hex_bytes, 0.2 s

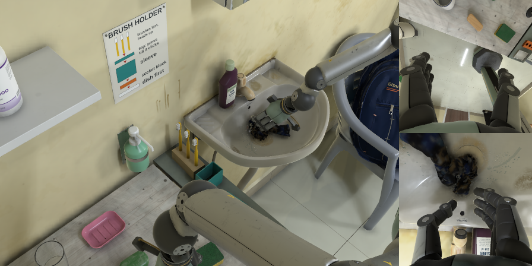R 244 1198 1133, -44 80 41, -58 10 -81, 32, tips 0 -26 145, 23 24 146, 0 24 147, -23 23 147. L -30 921 382, 0 100 0, 53 0 85, 126, tips 0 76 145, 23 -74 147, 0 -74 147, -23 -74 147. Base. Camera 1259, 1 75 66, 100 -1 0

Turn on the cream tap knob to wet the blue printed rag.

78B7C7784803753665C01800800800800800800800800800800800800800800800800800800000800800800800800800800800800800800800800800800
